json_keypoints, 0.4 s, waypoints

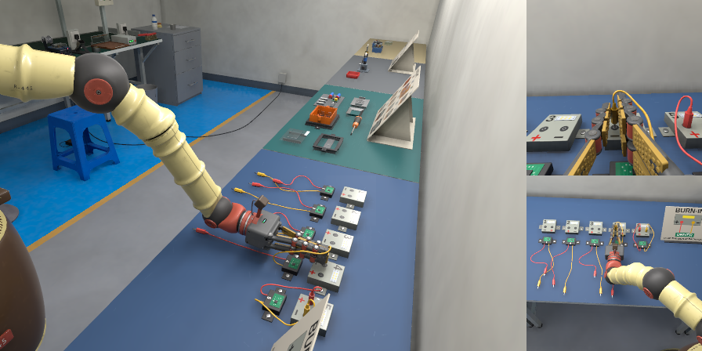R 737 448 61, 99 2 -10, 2 -100 2, 11. Base. Camera 843 -212 639, -32 80 -50, 92 39 5
{"arm": {"points": [618.0, 445.6, 73.2, 737.0, 463.7, 60.9, 737.7, 432.5, 61.4]}, "base": [0.0, 0.0, 0.000]}

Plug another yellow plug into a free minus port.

{"arm": {"points": [617.8, 444.4, 67.7, 736.9, 457.0, 55.2, 737.3, 436.9, 55.5]}, "base": [0.0, -0.1, 0.000]}
